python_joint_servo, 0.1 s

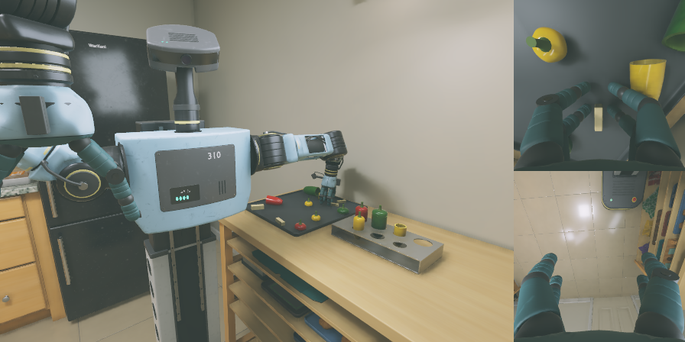R joints -12 133 39 106 -43 95 128, 381 -250 1219, 0 0 -100, 0 100 0, 112, tips 19 -66 131, 19 66 131, -19 66 131, -19 -66 131. L joints 108 86 98 52 67 69 -15, -141 725 881, -9 -4 -100, -47 88 0, 23, tips 19 19 131, 19 -19 131, -19 -19 131, -19 20 131. Torso joints 712. Base. Camera 717 -216 1330, -82 52 -23, 54 84 -1
right.servo_j([-0.202, 2.330, 0.675, 1.858, -0.750, 1.655, 2.240])
right.gripper.move(0.112)
right.move_thumb(0.019, -0.066, 0.131)
right.move_index(0.019, 0.066, 0.131)
right.move_middle(-0.019, 0.066, 0.131)
right.move_ring(-0.019, -0.066, 0.131)
left.servo_j([1.881, 1.497, 1.717, 0.916, 1.162, 1.200, -0.258])
left.gripper.move(0.023)
left.move_thumb(0.019, 0.019, 0.131)
left.move_index(0.019, -0.019, 0.131)
left.move_middle(-0.019, -0.019, 0.131)
left.move_ring(-0.019, 0.020, 0.131)
torso.move(0.712)
base.move(0.000, 0.000, 0.000)

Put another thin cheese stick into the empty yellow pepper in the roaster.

right.servo_j([-0.203, 2.332, 0.677, 1.857, -0.748, 1.655, 2.241])
left.servo_j([1.882, 1.500, 1.721, 0.912, 1.156, 1.198, -0.253])
left.gripper.move(0.013)
left.move_thumb(0.019, 0.014, 0.131)
left.move_index(0.019, -0.014, 0.131)
left.move_middle(-0.019, -0.014, 0.131)
left.move_ring(-0.019, 0.015, 0.131)
